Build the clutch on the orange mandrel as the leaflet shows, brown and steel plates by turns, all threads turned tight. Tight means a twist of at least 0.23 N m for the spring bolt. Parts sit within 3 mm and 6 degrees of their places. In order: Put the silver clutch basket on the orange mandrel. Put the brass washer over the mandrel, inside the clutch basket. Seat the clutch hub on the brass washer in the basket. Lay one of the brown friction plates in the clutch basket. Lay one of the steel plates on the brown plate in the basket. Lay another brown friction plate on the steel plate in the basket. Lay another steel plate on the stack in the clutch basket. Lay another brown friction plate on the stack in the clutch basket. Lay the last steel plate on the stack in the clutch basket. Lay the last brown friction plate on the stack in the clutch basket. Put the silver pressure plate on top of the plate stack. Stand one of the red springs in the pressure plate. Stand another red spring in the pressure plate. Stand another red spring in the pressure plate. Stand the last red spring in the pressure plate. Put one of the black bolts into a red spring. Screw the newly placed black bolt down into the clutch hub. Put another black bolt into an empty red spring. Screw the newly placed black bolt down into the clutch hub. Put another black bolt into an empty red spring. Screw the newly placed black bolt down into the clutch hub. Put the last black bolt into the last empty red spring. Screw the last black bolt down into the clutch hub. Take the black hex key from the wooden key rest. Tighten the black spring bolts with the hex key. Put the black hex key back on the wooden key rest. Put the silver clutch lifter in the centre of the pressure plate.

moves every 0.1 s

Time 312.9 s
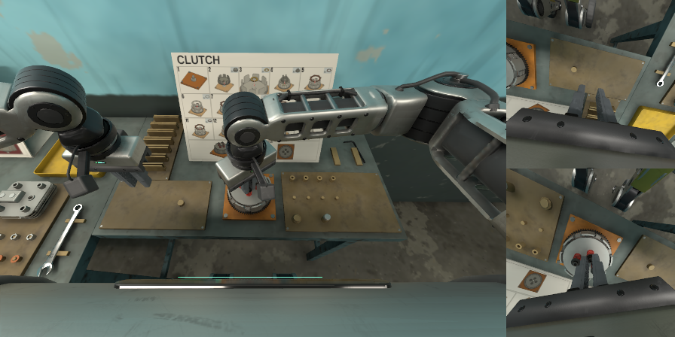C557 R494600301500600500413500451009e566546305 L434590300500600500400500502022e372536263 E500557

R500501500500558500500
R500501500500559500500e500511496
R500501500500559500500
R500501500500558500500
R500501500500555500500
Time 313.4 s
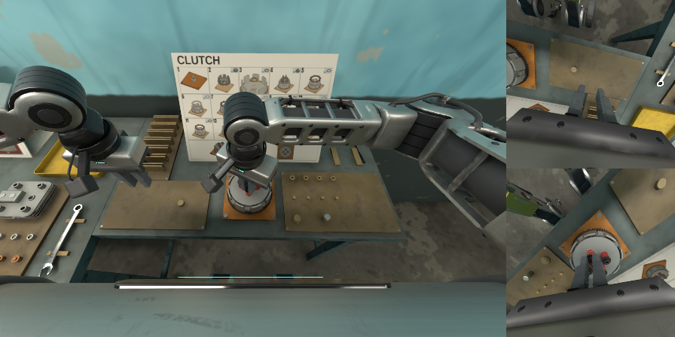C557 R494600301500600500418500557009e566553303 L434590300500600500400500502022e372536263 E500557

R500501500500549500500
R500501500500535500510e499507497
R500501500500516500506
hold
hold
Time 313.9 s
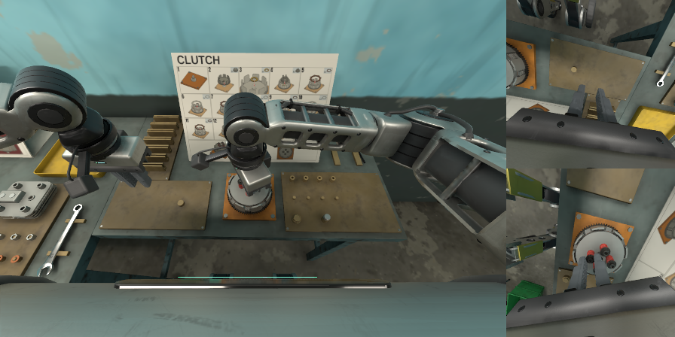C557 R494600301500600500457500590015e565556301 L434590300500600500400500502022e372536263 E500557

R499499499500490500500
R499499500500472500500
R500500500500457500500
R501500500500448500500
R500500500500443500500e502484506
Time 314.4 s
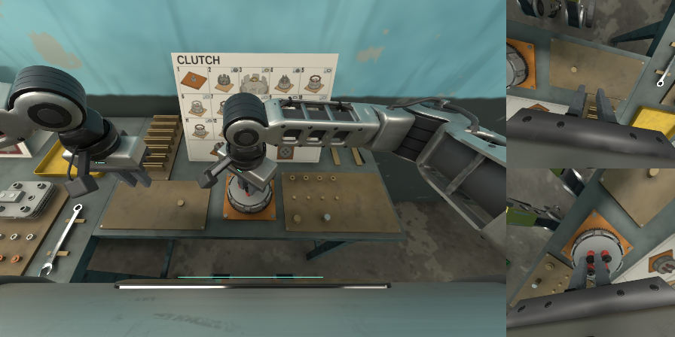C557 R494600301500600500414500551015e566553303 L434590300500600500400500502022e372536263 E500557

R500500500500442500500
R500500500500442500500
R500500500500441500500
R500500500499441500500
R500500500499442500500
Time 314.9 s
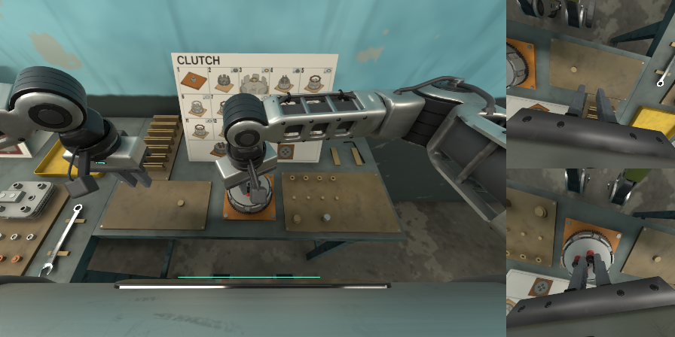C557 R494600301500600500416500446015e566546305 L434590300500600500400500502022e372536263 E500557

R500500500500442500500e500486504
R500499500500442500500
R499499500500442500500
R500500500500442500500
R500500500500441500500
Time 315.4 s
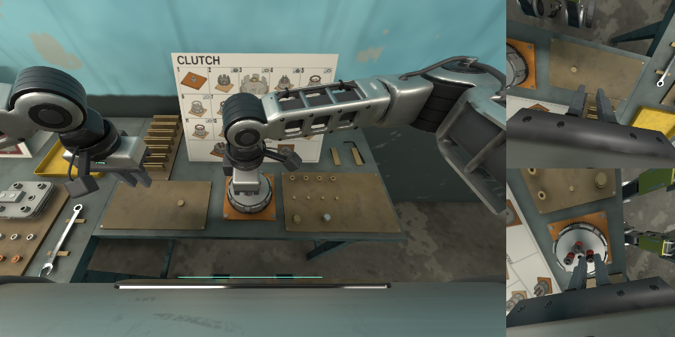C557 R494600301500600500511500401015e566540307 L434590300500600500400500502022e372536263 E500557

R500500500500441500500
R500500500500442500500
R500500500500442500500e499489502
R500500500500442500500
R500500500500442500500
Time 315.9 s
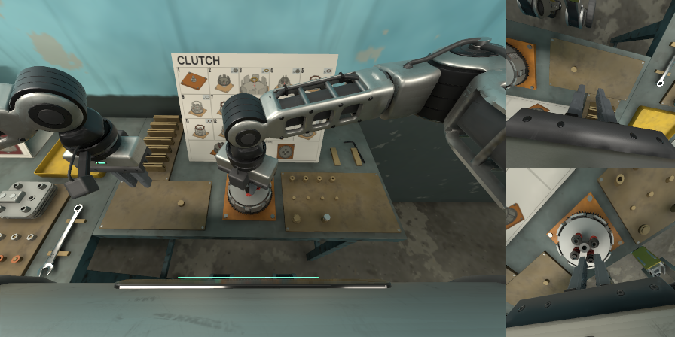C557 R494600301500600500594500466015e565535308 L434590300500600500400500502022e372536263 E500557

R500500500500442500500
R500500500500441500500
R500500500500445500500
R500500500500451500500
R500500500500465500500e499493501
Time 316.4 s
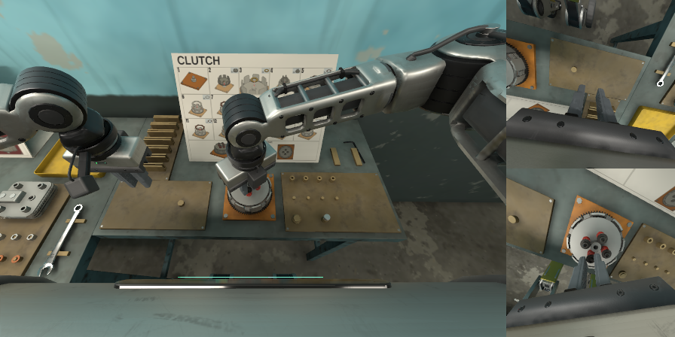C557 R494600301500600500577500564015e564532308 L434590300500600500400500502022e372536263 E500557

R500500500500484500500
hold
hold
R500500500500500500485
hold
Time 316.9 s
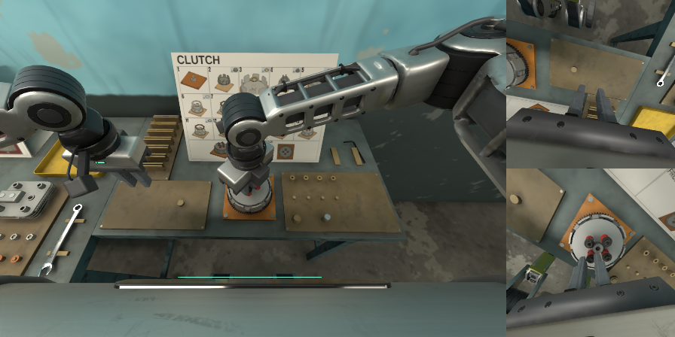C557 R494600301500600500567500574009e564530308 L434590300500600500400500502022e372536263 E500557

hold
hold
R500500500500503500500
R500500500500519500500
R500500500500536500500
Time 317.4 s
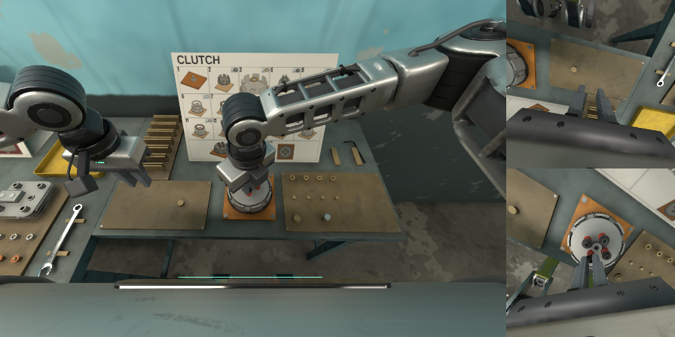C557 R494600301500600500580500560009e564531308 L434590300500600500400500502022e372536263 E500557

R500500500500548500500
R500500500500555500500
R500500500500558500500
R500500500500558500500e501505499
R500500500500558500500
